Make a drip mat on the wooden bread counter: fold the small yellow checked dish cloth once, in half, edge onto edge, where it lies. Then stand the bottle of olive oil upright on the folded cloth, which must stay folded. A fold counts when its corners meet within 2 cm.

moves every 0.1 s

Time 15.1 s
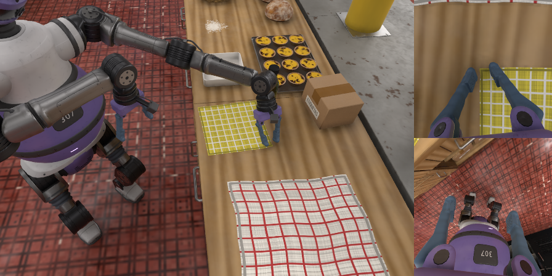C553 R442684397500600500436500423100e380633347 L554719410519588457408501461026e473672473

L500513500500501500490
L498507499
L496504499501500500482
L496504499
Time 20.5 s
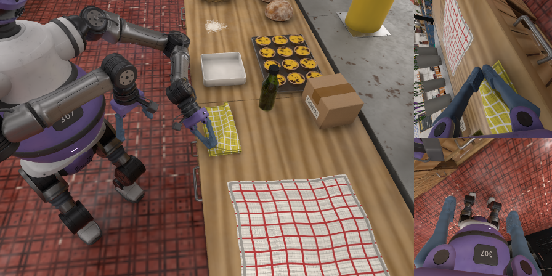C553 R442684397500600500436500423100e380633347 L503715401553558438434574513000e465691514

L498515497500504494514
L498509498
hold
hold
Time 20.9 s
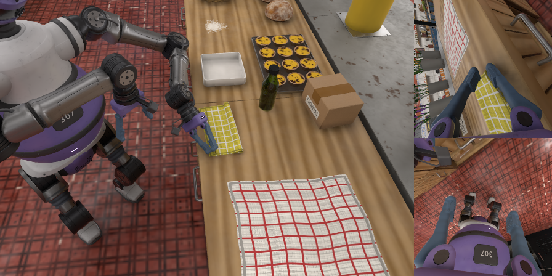C553 R442684397500600500436500423100e380633347 L502718400554556437437576515015e464693514

L501499500500500500506
L501498500
L500497500
hold
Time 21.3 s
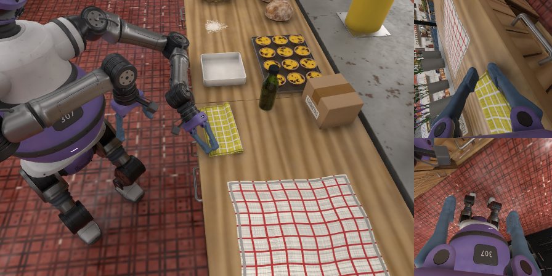C553 R442684397500600500436500423100e380633347 L502717400554556437437576515021e464693514

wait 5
L499500500
hold
hold
hold
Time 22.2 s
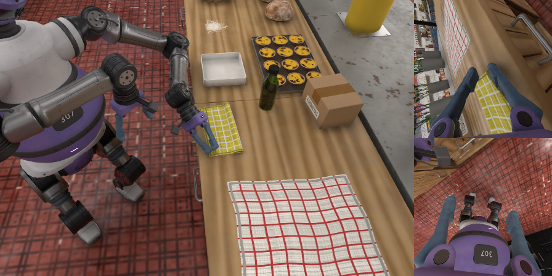C553 R442684397500600500436500423100e380633347 L502717400554556437437576515021e464693514

L495491506
L490483511
L492481512502501500500
L495484509504504500500
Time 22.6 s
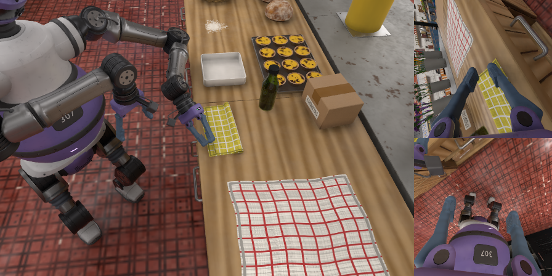C553 R442684397500600500436500423100e380633347 L499711404553557437437576517021e464690518

L499490506507508501500
L501496502510511502503
L502499500511512502503
L502499500512513502500
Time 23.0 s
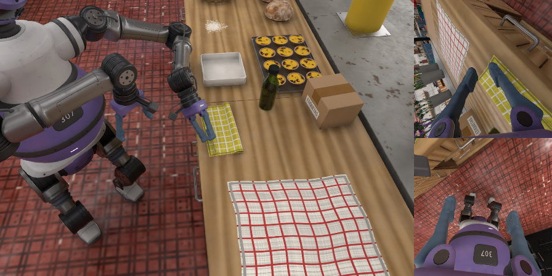C553 R442684397500600500436500423100e380633347 L499709405541568439440571538024e467683518

L503499500512513502500
L503499499512513502500
L503500500512513502500
L504500500512513502500
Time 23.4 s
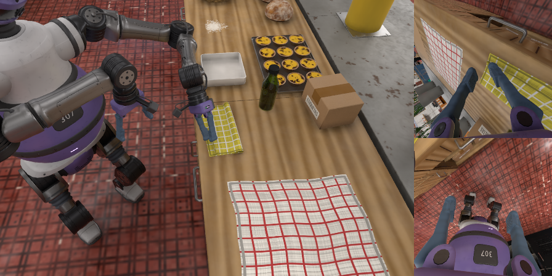C553 R442684397500600500436500423100e380633347 L500708405527579446448560561024e470679513

L504501500512513502503
L504501500512513502500
L505501500512513502500
L505501500512513502500
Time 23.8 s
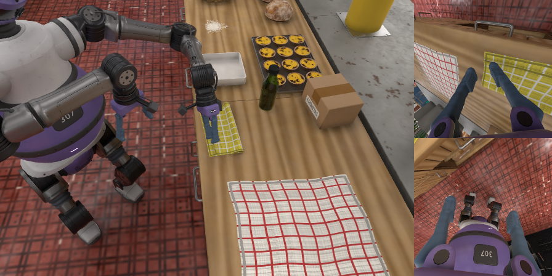C553 R442684397500600500436500423100e380633347 L502709405516588455459547578027e473676506

L505502500512513502500
L505502501512513502500
L505502501512513502500
L506503501512512502500
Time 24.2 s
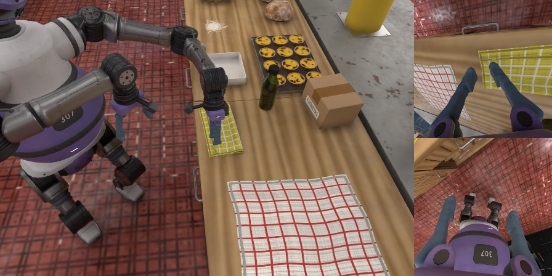C553 R442684397500600500436500423100e380633347 L504710405505595470475530592027e475673496

L506503501512512502500
L505503501511513502500
L505503500511513501500
L506503501512513501500
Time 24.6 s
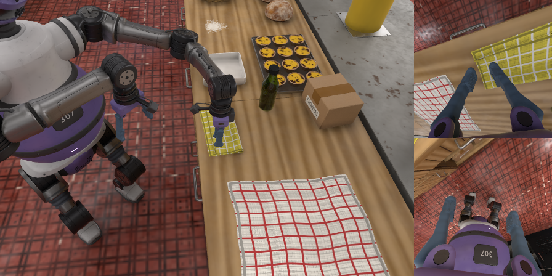C553 R442684397500600500436500423100e380633347 L507711406497599489496511599027e476670485

L505502501511512501500
L504501500509509501500
L503501500505505501500
hold
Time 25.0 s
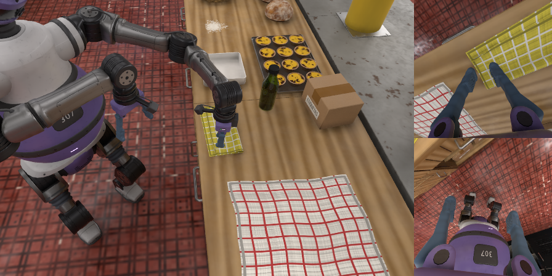C553 R442684397500600500436500423100e380633347 L509712406495600500507500600027e475667476

hold
hold
L500512501e500502503
L500523501
L498523500
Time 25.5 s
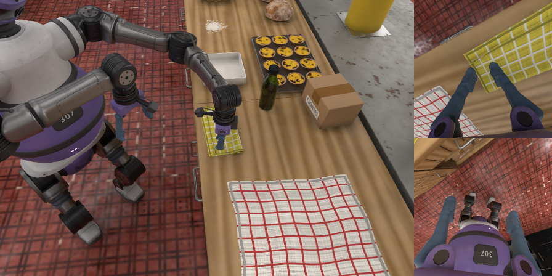C553 R442684397500600500436500423100e380633347 L509717406495600500507500600027e475668477

L496516499
L493510499
L492507499
L495504499
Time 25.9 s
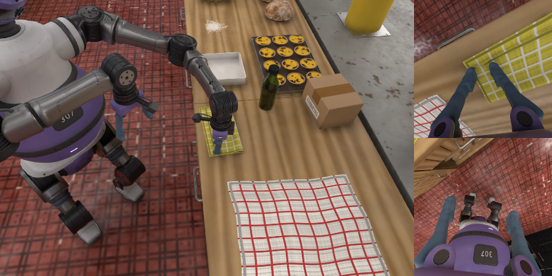C553 R442684397500600500436500423100e380633347 L506722406495600500507500600027e475671478

hold
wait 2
L500500500500500500490
L500500501500500500490
L500501503500500500490
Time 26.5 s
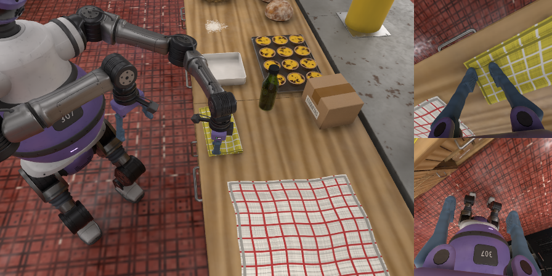C553 R442684397500600500436500423100e380633347 L506722406495600500507500600025e475672478

L500501504500500500491
L500501504500500500492
L501501504500500500493
L501501504
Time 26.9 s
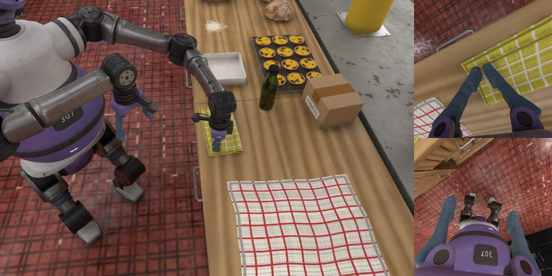C553 R442684397500600500436500423100e380633347 L506723407495600500507500600006e475672480

hold
L500500501500500500495
L500500500
hold
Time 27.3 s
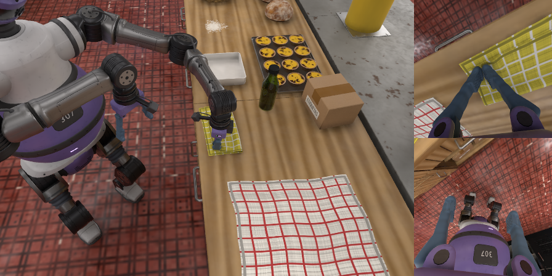C553 R442684397500600500436500423100e380633347 L506723408495600500507500600000e475672481

hold
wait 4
L499499500
L496492499
L493486497
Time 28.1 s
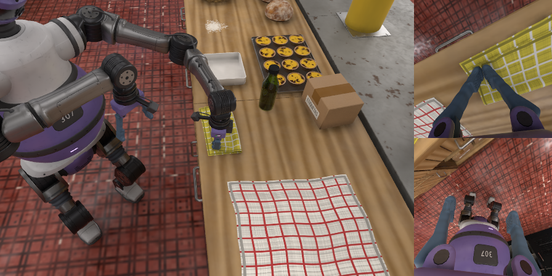C553 R442684397500600500436500423100e380633347 L505722408495600500507500600000e475672481

L491491496
L491502497
L494510498
L497511498500500500513
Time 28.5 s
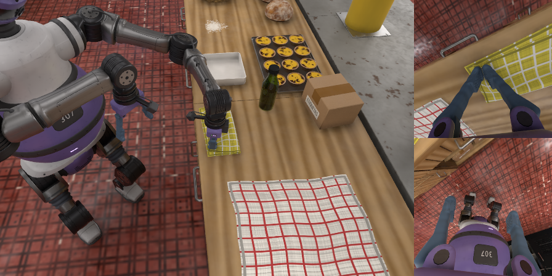C553 R442684397500600500436500423100e380633347 L502720407495600500507500600000e475672481

L499506497
L500501495500500500519
L500499495
L500499497500500500507
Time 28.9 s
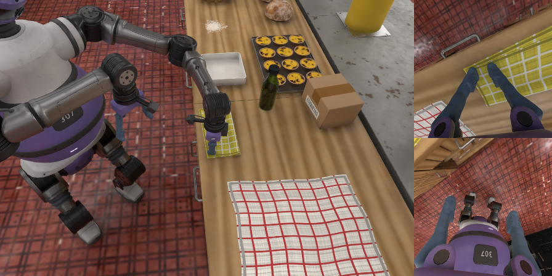C553 R442684397500600500436500423100e380633347 L501722405495600500507500600020e474673479

L500499497
hold
L500500498
hold
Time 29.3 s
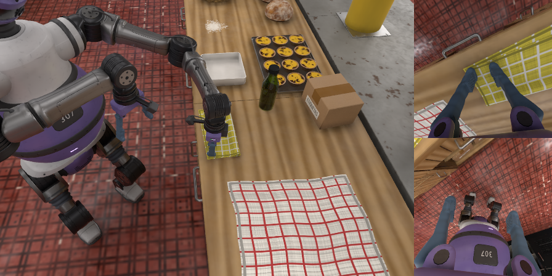C553 R442684397500600500436500423100e380633347 L501722404495600500507500600027e474672478

hold
hold
L500488500
L500476503
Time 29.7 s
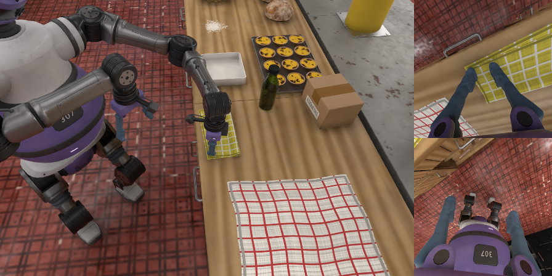C553 R442684397500600500436500423100e380633347 L502719404495600500507500600027e474672478

L498474513500497500500
L497479524500493500500
L497486537500490500500e504495539
L496493546501488501500e502496546
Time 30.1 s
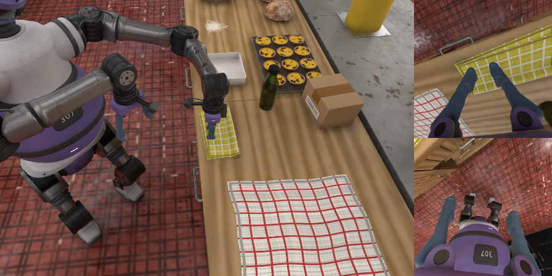C553 R442684397500600500436500423100e380633347 L500711417496600499495500600027e476669489

L495497550501487501500
L495500550500487501500
L495503550500487501500
L495505548500487501500
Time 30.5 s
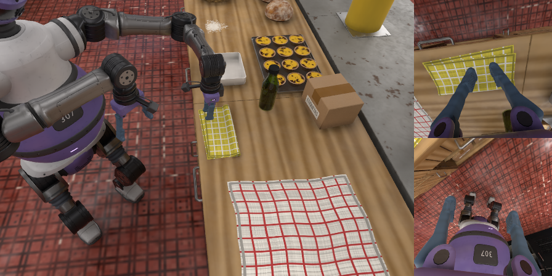C553 R442684397500600500436500423100e380633347 L498711438496600498476501597027e474668511

L496505542501488500500
L496504533501491500500
L498503518500495501500
hold
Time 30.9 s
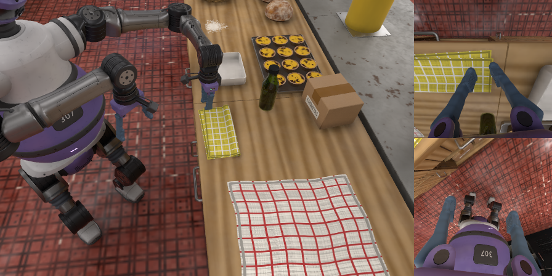C553 R442684397500600500436500423100e380633347 L497712450495600498465501594027e469667525

L500500500
L500500500
L500502500
L500509499
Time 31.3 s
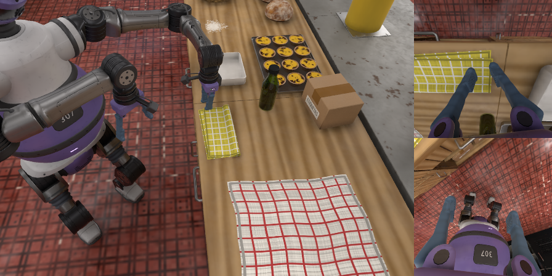C553 R442684397500600500436500423100e380633347 L497713450495600498465500594027e469667525

L500517497
L500518497501500500500
L500515498
L500511500
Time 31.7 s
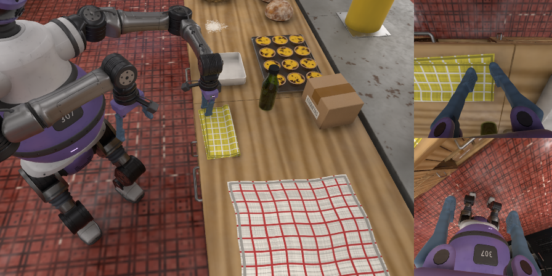C553 R442684397500600500436500423100e380633347 L497720449495600499465499594027e469669524

L500509501
L500506500
hold
hold
hold
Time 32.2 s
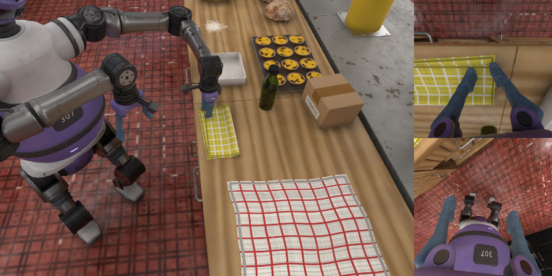C553 R442684397500600500436500423100e380633347 L497722449495600499465499594027e469670524

L501500499500500500492
L501500497500500500483
L501501496
L502501496500500500491
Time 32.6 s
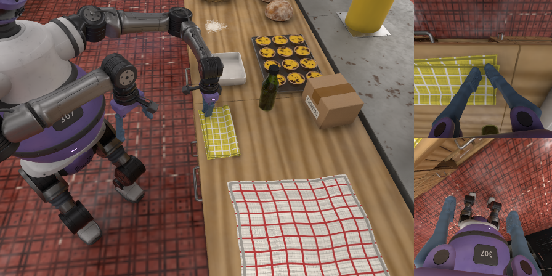C553 R442684397500600500436500423100e380633347 L497723448495600499465499594004e470670523

L502501496
L501501497
L500501498
hold
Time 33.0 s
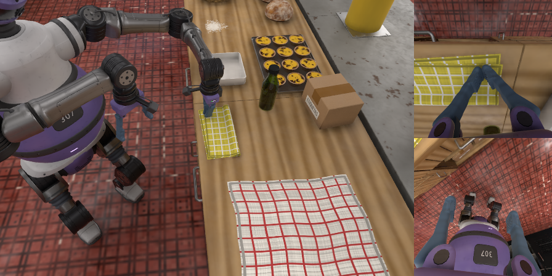C553 R442684397500600500436500423100e380633347 L498723446495600499465499594000e470671521

hold
hold
L499497503500500500516
L498494505500500500526
L498494506
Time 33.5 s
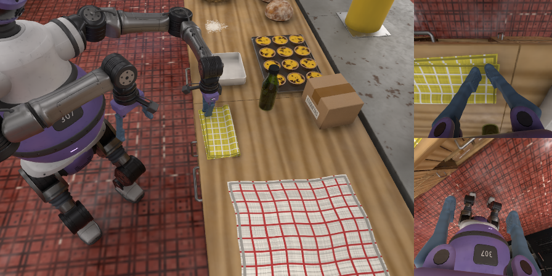C553 R442684397500600500436500423100e380633347 L497721448495600499465499594021e470670523

L498497505
L499501503
L500504501
L500504500
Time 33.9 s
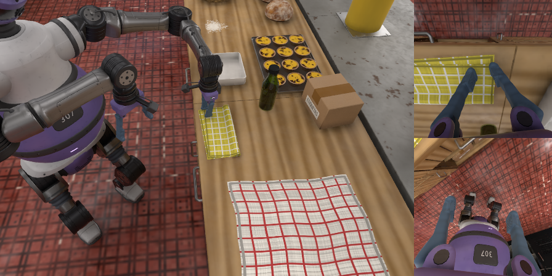C553 R442684397500600500436500423100e380633347 L497722449495600499465499594026e469670524

L500503500
hold
hold
hold
L501500498500500500490
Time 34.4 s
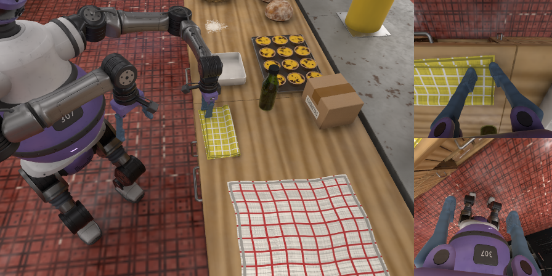C553 R442684397500600500436500423100e380633347 L497722449495600499465499594026e469670524

L501501497500500500490
L501501496500500500490
L502501496
L502502496500500500492
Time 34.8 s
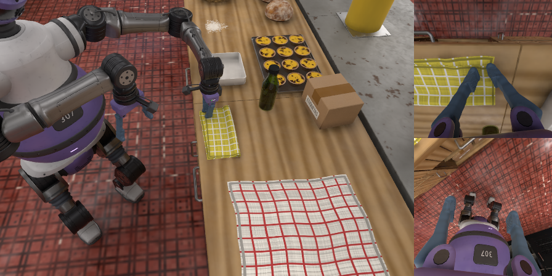C553 R442684397500600500436500423100e380633347 L497723447495600499465499594016e470671522

L501502496500500500492
L500502498500500500492
hold
L500501500500500500495
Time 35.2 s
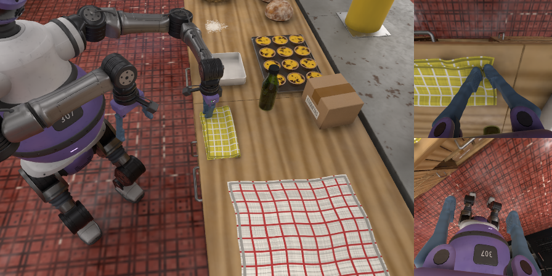C553 R442684397500600500436500423100e380633347 L497723447495600499465499594003e470671521

hold
hold
hold
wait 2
L498493500
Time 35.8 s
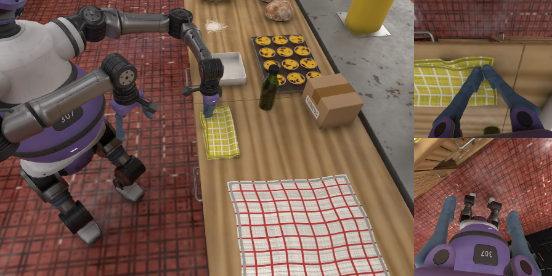C553 R442684397500600500436500423100e380633347 L497723447495600499465499594002e470671521

L495488500
L490490500
L488497500
L492500500
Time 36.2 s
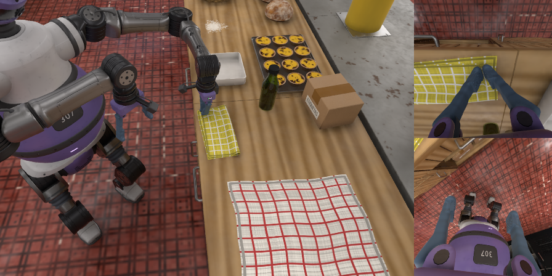C553 R442684397500600500436500423100e380633347 L494720447495600499465499594002e470670523

hold
hold
hold
hold
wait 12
